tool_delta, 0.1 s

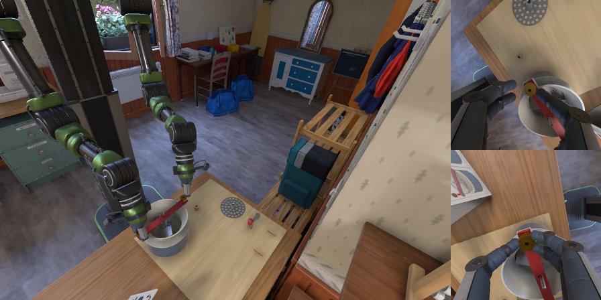R -239 676 388, -6 100 4, -61 -7 79, 16, tips 0 -17 145, 12 16 145, -12 16 145. L -105 635 548, -3 99 12, 22 12 -97, 31, tips 0 25 145, 12 -23 147, -12 -23 146. Base. Camera 1654, 4 62 78, 100 -7 0

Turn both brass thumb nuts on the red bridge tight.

R500500501500500500485t500515494i500486494m500488496 L485510511500500504501t500500500i500499500m500499500
